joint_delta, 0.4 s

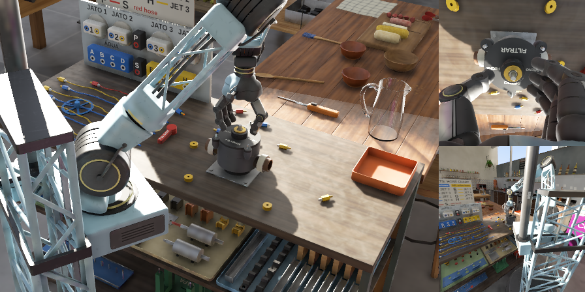R joints 25 39 61 117 -46 52 -58, 582 214 989, 0 -1 -100, -50 86 -1, 66, tips 0 -46 176, 30 44 178, 0 44 178, -30 44 178. Torso joints 519. Base. Camera -321 -1158 2010, 43 71 -56, 87 -50 4

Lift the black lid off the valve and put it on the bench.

R489509483507484483512483t500507500i500495500m500494500r500495500 B500500500
